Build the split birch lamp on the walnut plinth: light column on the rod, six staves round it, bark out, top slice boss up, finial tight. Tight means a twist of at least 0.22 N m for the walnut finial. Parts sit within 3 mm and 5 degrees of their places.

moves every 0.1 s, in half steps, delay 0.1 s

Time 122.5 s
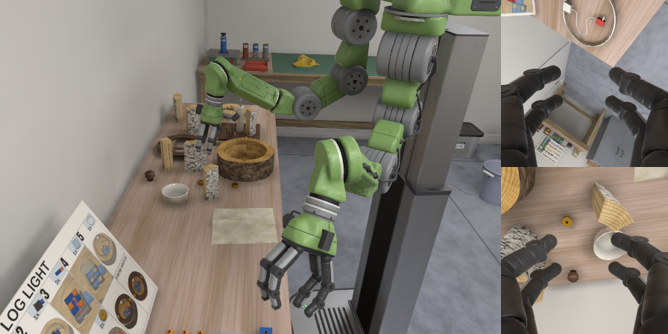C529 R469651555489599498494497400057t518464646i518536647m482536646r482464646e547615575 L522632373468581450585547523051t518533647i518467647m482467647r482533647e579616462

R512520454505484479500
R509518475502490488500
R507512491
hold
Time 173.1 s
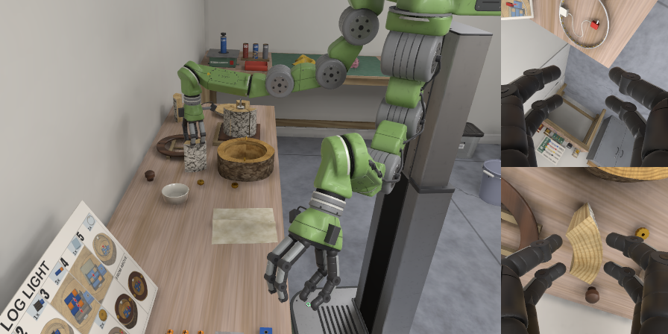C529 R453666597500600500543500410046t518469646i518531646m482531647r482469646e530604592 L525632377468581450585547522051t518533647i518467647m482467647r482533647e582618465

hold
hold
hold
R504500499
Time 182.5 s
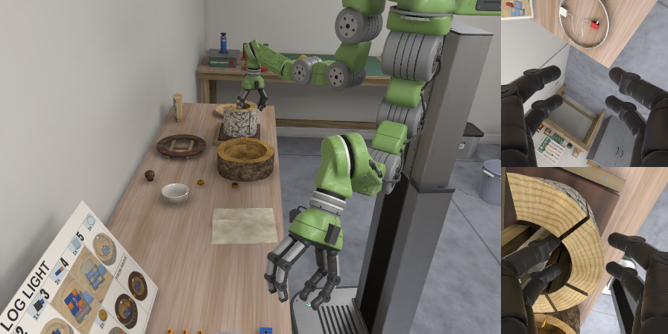C529 R507662682500600500594500534050t519467646i518533646m482533646r482464646e558602624 L525632377468581450585547522051t518533647i518467647m482467647r482533647e582619465

R500488500r500498501
R500478500
R500464500r500502500
R500446500502500502500r500503499
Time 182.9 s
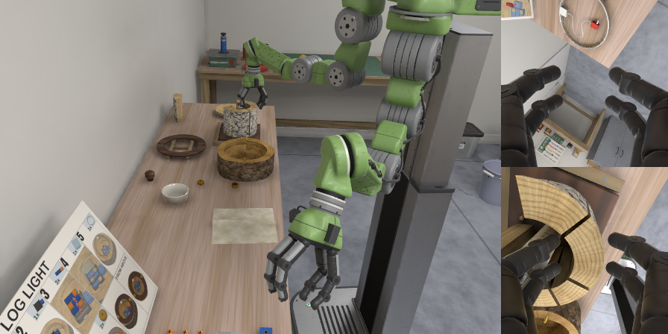C529 R507657682500600500594500534050t519467646i518533646m482533646r482463647e557600624 L525632377468581450585547522051t518533647i518467647m482467647r482533647e582619465

R495428495505502505500r500504499
R490422489509502509500r500502500
R479428483516502516500
R471444478519502521500
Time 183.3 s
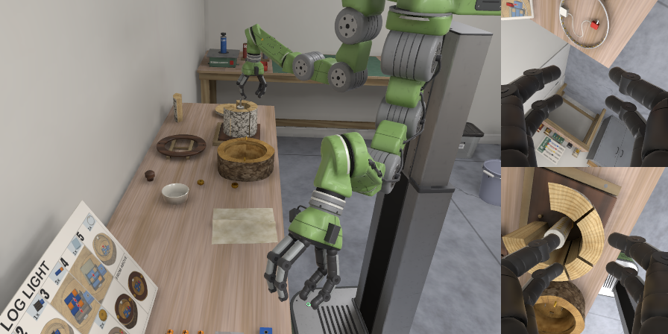C529 R504642680493599508594504533050t519467646i518533646m482533646r482466647e559597620 L525632377468581450585547522051t518533647i518467647m482467647r482533647e582619465

R461466471522504525500
R455484468522504529500
R452494462523504533500
R452500462521504535500
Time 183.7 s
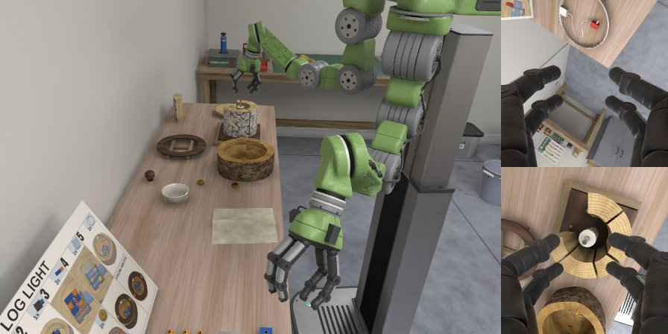C529 R493637674473593525593518532051t519467646i518533646m482533646r482466647e564606610 L525632377468581450585547522051t518533647i518467647m482467647r482533647e582619465

R456502462517502534500
R460502463515502534500
R469502470512502529500
R476500475507500521500
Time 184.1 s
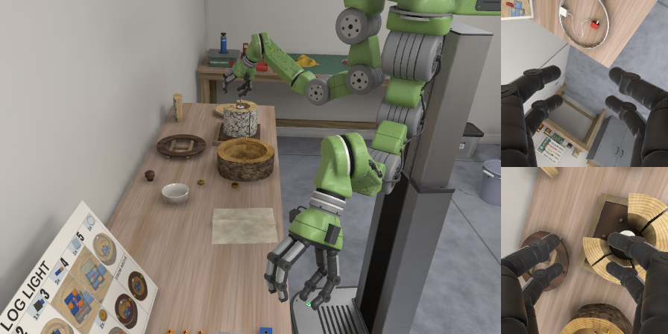C529 R484637667453581536587536533051t519467646i518533646m482533646r482466647e571615601 L525632377468581450585547522051t518533647i518467647m482467647r482533647e582619465

R484500484504500514500
R491500491501500508500
hold
hold
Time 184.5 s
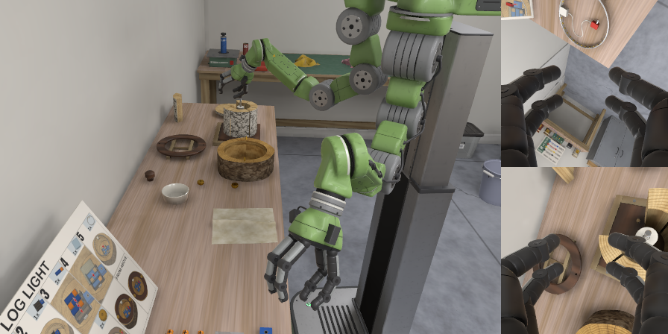C529 R481637664448577537585541534051t519467646i518533646m482533646r482466647e572617600 L525632377468581450585547522051t518533647i518467647m482467647r482533647e582619465

R502500502
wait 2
B501495500
B504487500
B507478500
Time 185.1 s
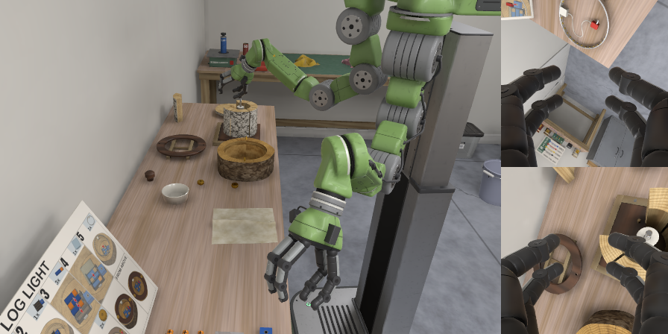C529 R481636665448577537585541534051t519467646i518533646m482533646r482466647e571617602 L525633377468581451585547522051t518533647i518467647m482467647r482533647e581619467

B510470500
B513462500
B515454500
B516448500
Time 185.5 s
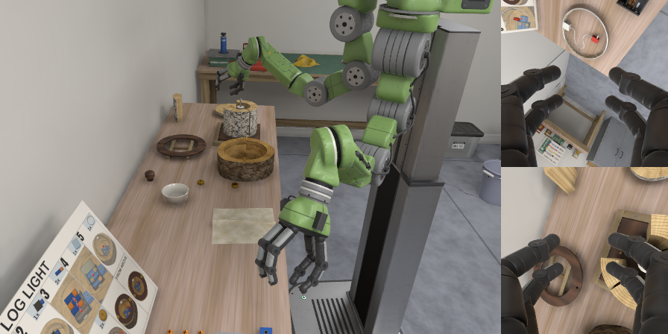C529 R476637676448577537585541534051t519467646i518533646m482533646r482466647e567617612 L520632389468581451585547522051t518533647i518467647m482467647r482533647e577619477

B518444500
B519441500
B520438501
B521436501
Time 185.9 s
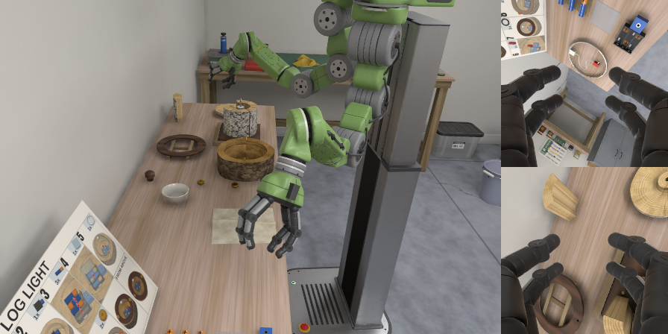C529 R465637703448577537585541534051t519467646i518533646m482533646r482466647e554617642 L509632415468581451585547522051t518533647i518467647m482467647r482533647e564619507

B521437500
B520439500
B518442500
B517446500
